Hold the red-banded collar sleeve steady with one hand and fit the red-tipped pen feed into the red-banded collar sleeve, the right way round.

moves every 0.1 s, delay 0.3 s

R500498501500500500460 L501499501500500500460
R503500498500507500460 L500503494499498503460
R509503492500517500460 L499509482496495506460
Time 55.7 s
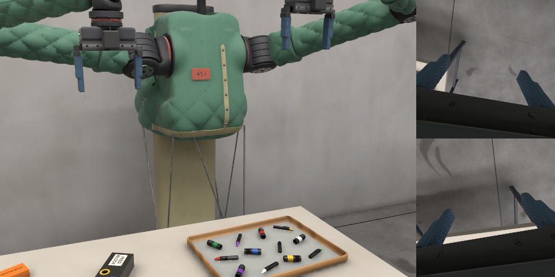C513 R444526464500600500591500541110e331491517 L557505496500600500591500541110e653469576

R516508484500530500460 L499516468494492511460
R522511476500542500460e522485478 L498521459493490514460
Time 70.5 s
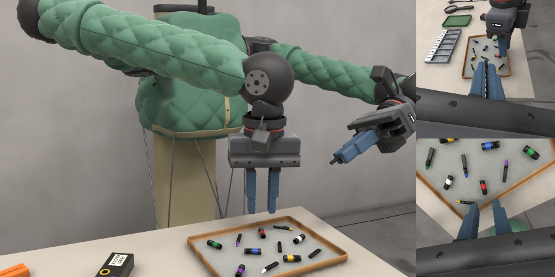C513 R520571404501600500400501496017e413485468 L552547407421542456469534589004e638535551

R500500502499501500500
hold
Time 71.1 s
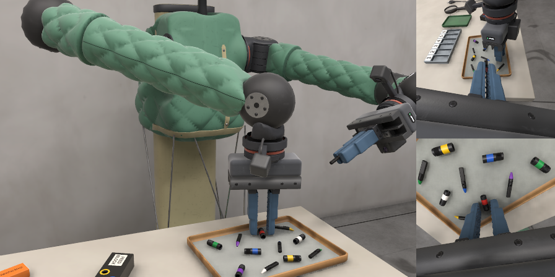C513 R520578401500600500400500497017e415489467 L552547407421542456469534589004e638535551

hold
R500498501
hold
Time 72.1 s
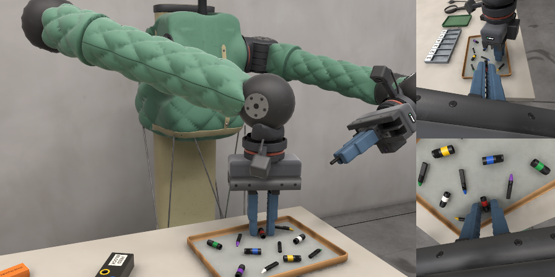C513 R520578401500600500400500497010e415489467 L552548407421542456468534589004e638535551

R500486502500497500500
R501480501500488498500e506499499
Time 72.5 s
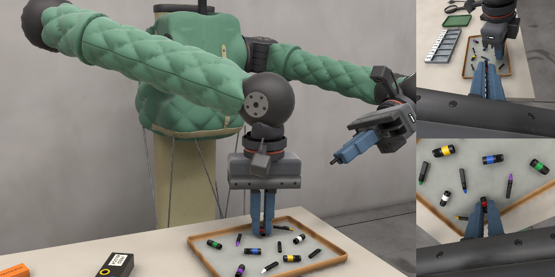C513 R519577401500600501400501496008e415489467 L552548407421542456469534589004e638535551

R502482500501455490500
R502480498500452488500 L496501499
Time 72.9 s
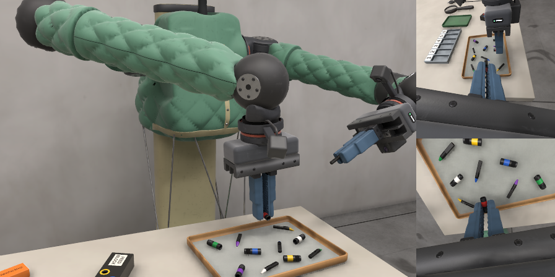C513 R520569401508600504410509457008e412489467 L552548407421542456468534589004e638535551

R501482493494451485500 L471521485
R500483491493451484500 L466524482e464515476
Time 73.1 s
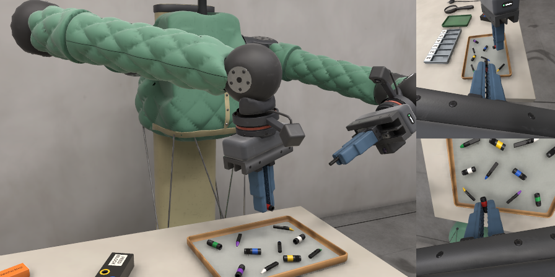C513 R520566400515599508433516428008e409492468 L551548406421542456469534589004e638535551

R501483490492452483500 L464523481e461514475
R502484491491455483500 L465521482e461512477
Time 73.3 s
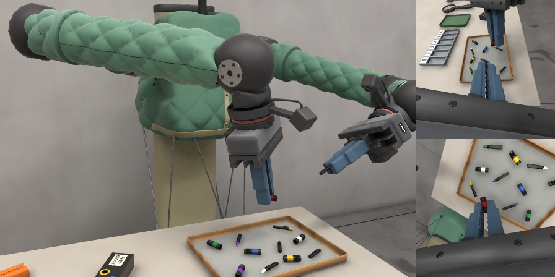C513 R521562398521597512464519409008e408494468 L546552404421542456469534589004e634537548

R501486494491463486500 L466521482
R501489496492473489500 L468517483
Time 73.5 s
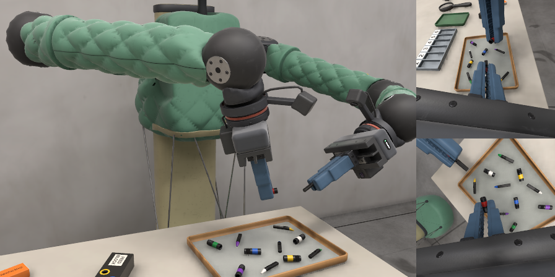C513 R521559396528595516501516401008e406498467 L538558399421542456469533589004e628539544

R501494498496486494500 L475512488
L483507492
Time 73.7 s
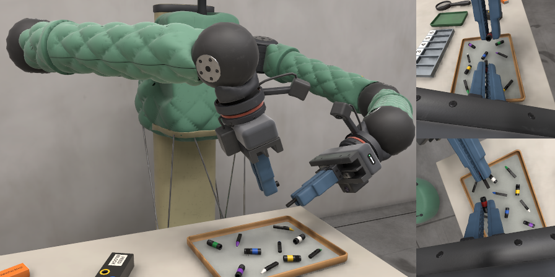C513 R521556394534592519533508406008e406501467 L531563395421542456469534589004e621541539

R501497502 L492502497
L498499500500499500500
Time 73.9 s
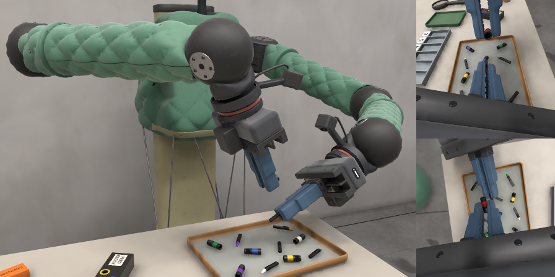C513 R521554393537591521548501412008e406503467 L524567391421542456469533589004e614543535

hold
hold
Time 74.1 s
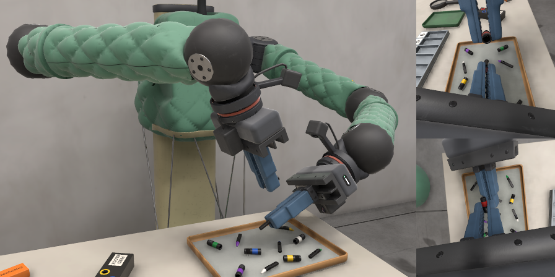C513 R521554392537590521549500413008e406503467 L521569390421542456469534589004e610544534

hold
L502497502
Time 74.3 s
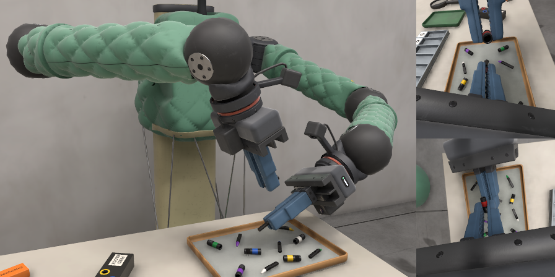C513 R521554393537591521549500413008e406503467 L521569390421542456468533589004e610544533

L512491508502499501500
L525484515504497503500
R500497502 L536475521508495505500e527490513
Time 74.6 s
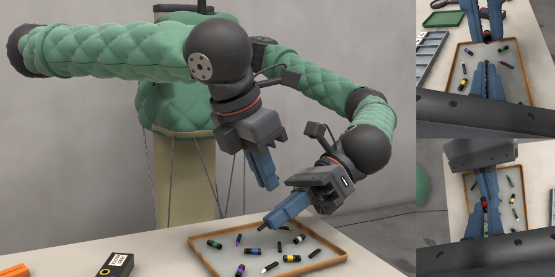C513 R521554393537591521549500413008e406503467 L521569390421542456468533589004e610544533

L535469523511495506500
L518461517512495506500
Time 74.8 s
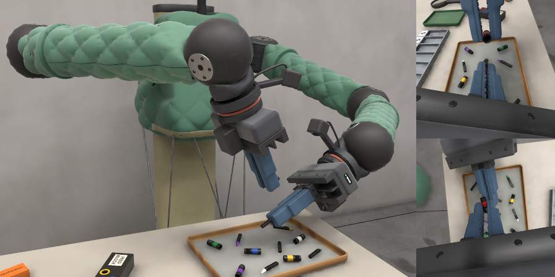C513 R521554392537591521549501413008e406503467 L524567391421543455467531589004e612544534

L497461508511495505500
L484473500507496504500
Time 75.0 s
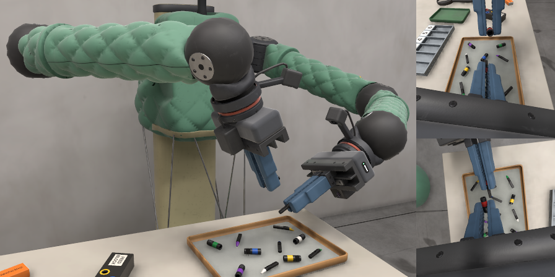C513 R521554393537591521549500413008e406503467 L532562396421542455462524589004e619541538

R500499500 L485487496504498502500
L491496497
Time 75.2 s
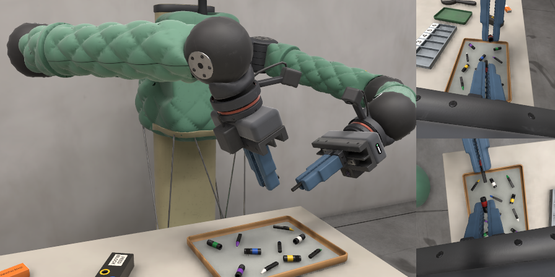C513 R521554393537591521549500413008e406503467 L534554399421543456458515589004e625536541

hold
R501497503499500500500 L502498502500499501500
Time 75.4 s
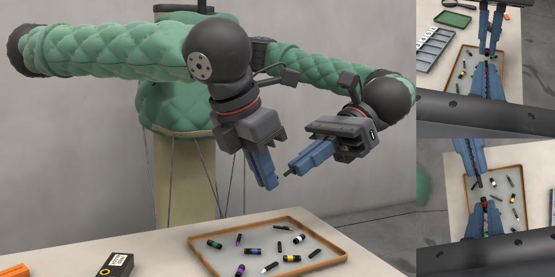C513 R521554393537590521549500413008e406503467 L530550398421543456455510589004e625532539

hold
hold
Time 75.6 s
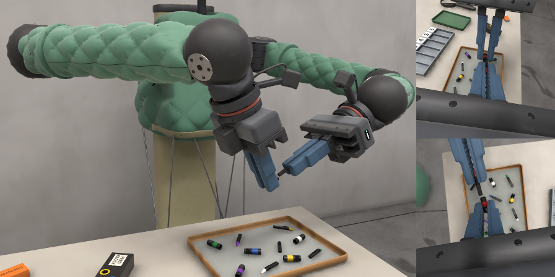C513 R521554392537590521549501413008e406503467 L529549397421543456455509589004e623531538

hold
R500499501
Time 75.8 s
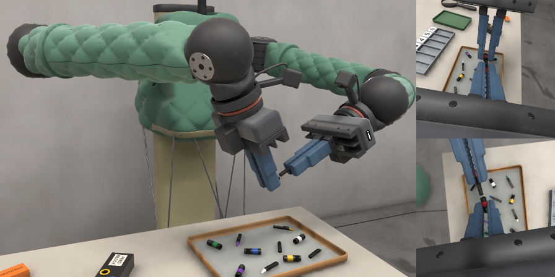C513 R521554393537591521549500413008e406503467 L529549397421543455454508589004e623531538

L500498501
L500498501
